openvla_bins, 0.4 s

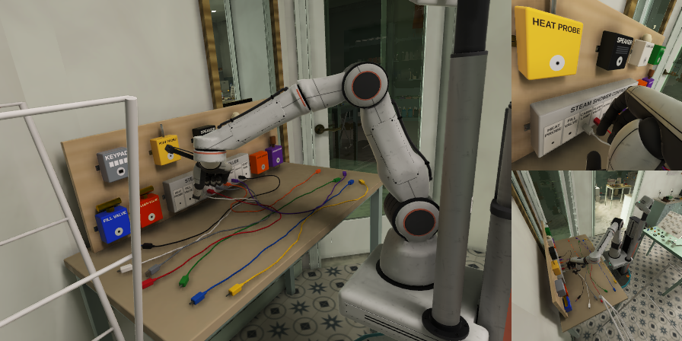R -190 71 1107, -28 79 54, 18 -51 84, 16, tips 24 40 155, 25 93 157, 9 62 105, -14 57 94, -30 56 84. Base. Camera 485, -10 -95 -30

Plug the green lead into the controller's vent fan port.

114 138 86 115 75 111 28 128 128 128 128 128 128 128 128 128 128 128 128 128 128 128 128 128 128
